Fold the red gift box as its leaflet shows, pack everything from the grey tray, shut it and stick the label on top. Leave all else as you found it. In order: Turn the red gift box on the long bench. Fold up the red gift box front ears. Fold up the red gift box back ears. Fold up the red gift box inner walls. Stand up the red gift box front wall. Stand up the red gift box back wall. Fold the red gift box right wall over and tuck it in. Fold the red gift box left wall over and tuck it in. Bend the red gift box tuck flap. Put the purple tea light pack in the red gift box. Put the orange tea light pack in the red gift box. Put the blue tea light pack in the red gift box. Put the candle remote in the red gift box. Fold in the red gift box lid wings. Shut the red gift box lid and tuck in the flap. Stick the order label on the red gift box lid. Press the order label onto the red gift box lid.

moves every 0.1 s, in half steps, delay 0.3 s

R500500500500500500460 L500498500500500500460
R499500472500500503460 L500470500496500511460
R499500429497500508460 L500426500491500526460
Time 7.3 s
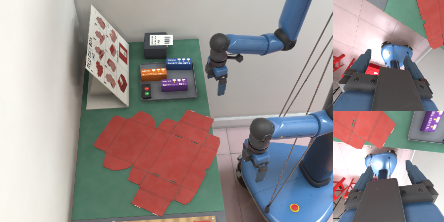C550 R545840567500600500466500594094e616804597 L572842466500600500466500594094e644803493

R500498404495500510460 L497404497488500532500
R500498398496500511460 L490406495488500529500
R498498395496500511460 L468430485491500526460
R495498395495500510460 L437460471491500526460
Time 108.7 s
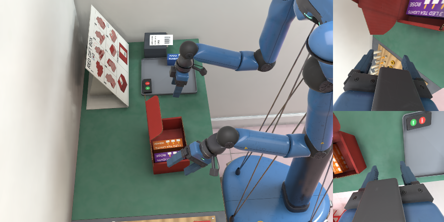C550 R504856579476597497494501600064e595819582 L503841467426567491566575508082e625817475

R514504613
R513504614500504500500
R514502616500506500500
R514502616501506499500
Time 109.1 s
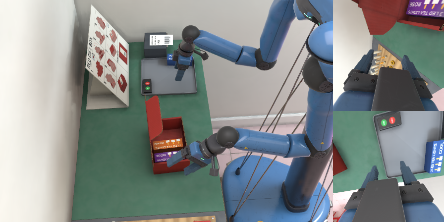C550 R507857607476597499498501600064e595819585 L503841467426567491566574508082e625817475

R513506611503504500500
R510516601503504500500
R508526587501506499500
R502538554
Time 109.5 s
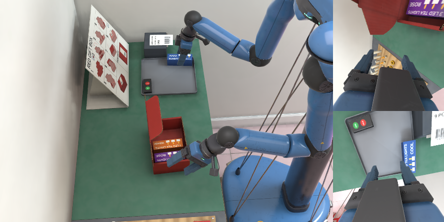C550 R510858629476597499502501600064e591818589 L503841467426567491566574508082e625817475

R497542521
R497528503503502500500
hold
R501500499
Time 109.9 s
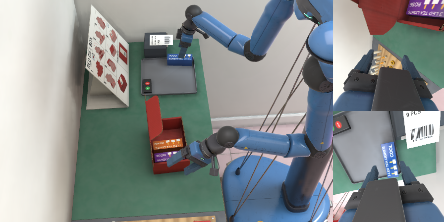C550 R511866644477597500504501600064e587817595 L503841468426567491566574508082e625817475

hold
R499504501
R494524505
R490544509499498501500
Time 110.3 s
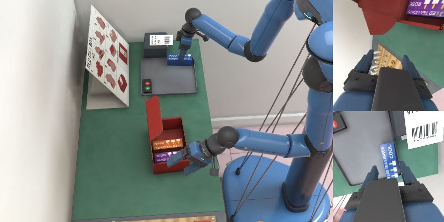C550 R511867644477597501505500600064e587817594 L503841467426567491566574508082e625817475

R493544507
R499534501501500501497
R500520500
R501510499
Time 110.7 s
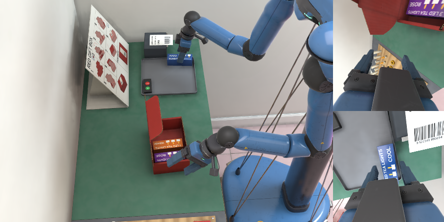C550 R509874645476597500504501600064e586817595 L503841467426567491566574508082e625817475

R500502500500500500497
hold
R500500500500500500497
hold
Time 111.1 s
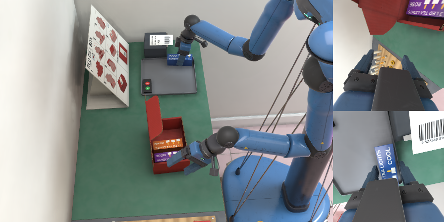C550 R509878645476597501504500600058e586817595 L503841467426567491566574508082e625817475

R501500499500500500497
hold
R500498500500500500497
hold
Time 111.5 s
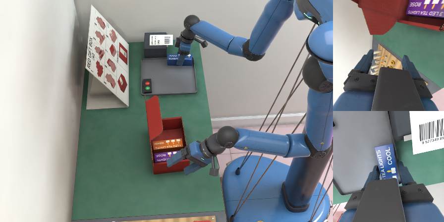C550 R509878645476597501504500600052e586817595 L503841467426567491566574508082e625817475

R500500500500500500497
hold
R500500500500500500497
hold
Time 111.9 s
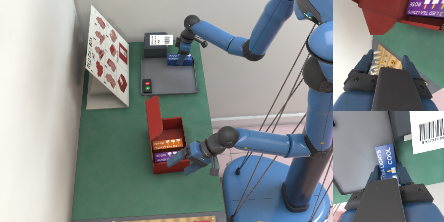C550 R509878645476597501504500600046e586817595 L503841467426567491566574508082e625817475

R501498501500500500497
hold
R500494500500500500497
R500456497
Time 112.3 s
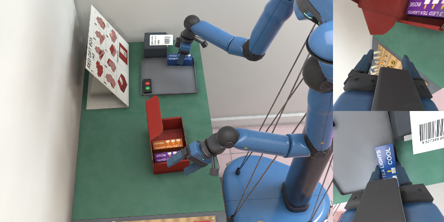C550 R509878645476597501504500600042e586817595 L503841467426567491566574508082e625817475

R499412493
R499404472500498500500
R496418445
R494446417500496500500
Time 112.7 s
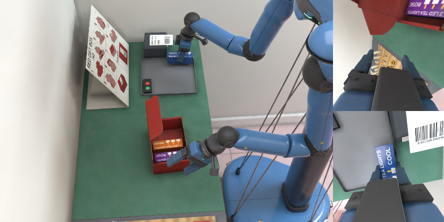C550 R509871645476597501504500600041e586817595 L503841468426567491566574508082e625817475

R490472399500494500500
R488490387499494499500
R489496385497494500500
R490498383499494501500
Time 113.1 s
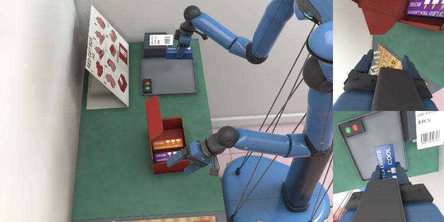C550 R508855628476597501501499600041e590818590 L503841467426567491566574508082e625817475

R491500385
R491500385500494500500
R490500383497494500500
R489500385497494500500
